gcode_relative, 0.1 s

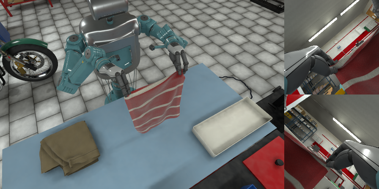R 662 -139 483, 74 12 -66, 65 11 75, 0, tips 13 38 125, 21 45 124, 2 48 125. L 662 112 472, 74 -13 -66, -65 11 -75, 0, tips 15 -36 125, 22 -51 126, 2 -49 125. Base. Camera 1012 -247 956, -53 26 -81, 46 89 -2

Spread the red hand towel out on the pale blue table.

T1 G91 G1 X13.9 Y1.5 Z0.1 A0.1 B-1.1 C0.2 S0.0
T2 G91 G1 X13.8 Y1.9 Z-1.0 A-0.1 B-1.3 C0.0 S0.0
